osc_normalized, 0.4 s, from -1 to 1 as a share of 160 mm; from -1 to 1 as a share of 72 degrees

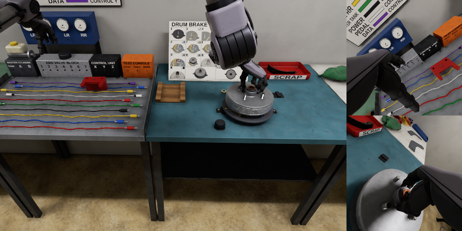R 246 -520 112, -7 2 -100, -1 -100 -1, 39, tips 12 19 124, 23 72 125, 5 74 126, -12 43 56, -28 40 51. L 334 329 261, 0 0 -100, -100 0 0, 96, tips 15 12 123, 26 -105 124, 5 -106 125, -16 -106 122, -40 -102 103. Base. Camera -586 -227 635, 78 3 -63, 3 -100 -1

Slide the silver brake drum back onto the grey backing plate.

[-0.002, 0.000, -0.059, 0.000, 0.000, 0.000, 0.48, 0.000, 0.000, 0.000, 0.000, 0.000, 0.000, 0.000, 0.000, 0.000, 0.000, 0.000, 0.000, 0.000, 0.000, 0.000, 0.000, 0.000, 0.000, 0.000, 0.000, 0.000, -1.00, 0.000, 0.000, 0.000, 0.000, 0.000, 0.000, 0.000, 0.000, 0.000, 0.000, 0.000, 0.000, 0.000, 0.000, 0.000, 0.000, 0.000, 0.000]
